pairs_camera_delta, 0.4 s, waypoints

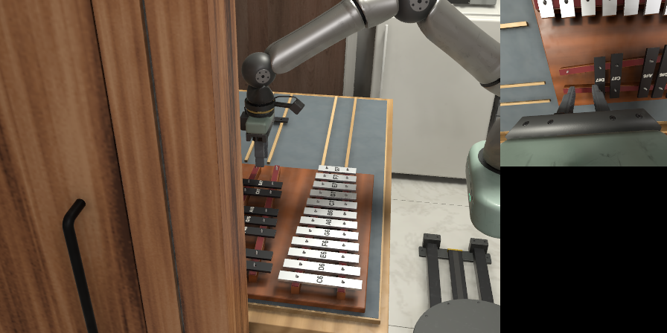R 28 -22 1450, 4 85 53, -21 53 -83, 32. Base. Camera 1714, -3 -85 -53

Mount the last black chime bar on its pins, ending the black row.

position x=+15 y=-80 z=+120 rotation rx=+0.0 ry=+0.1 rz=-0.1 grip=-1
